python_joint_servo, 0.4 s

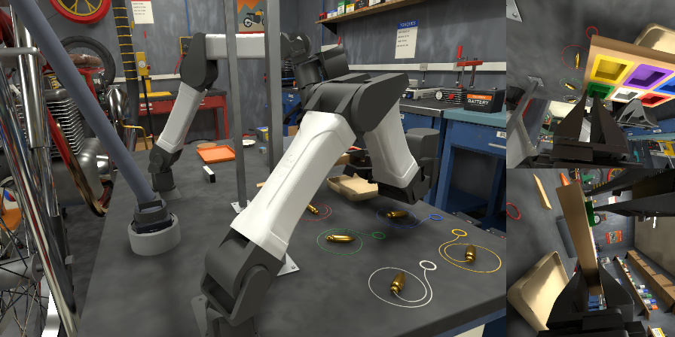R joints 13 48 100 -60 15 92, 480 -20 110, 3 100 1, -1 -1 100, 22. L joints 38 32 61 70 69 -50, 397 -4 134, -1 -45 -89, 100 -3 1, 13. Camera -23 -605 347, 36 87 -33, 91 -40 -6
right.servo_j([0.233, 0.839, 1.742, -1.047, 0.261, 1.599])
right.gripper.move(0.022)
left.servo_j([0.670, 0.557, 1.066, 1.221, 1.207, -0.881])
left.gripper.move(0.013)

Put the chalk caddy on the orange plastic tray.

right.gripper.move(0.012)
left.servo_j([0.666, 0.562, 0.986, 1.284, 1.200, -0.889])
left.gripper.move(0.038)
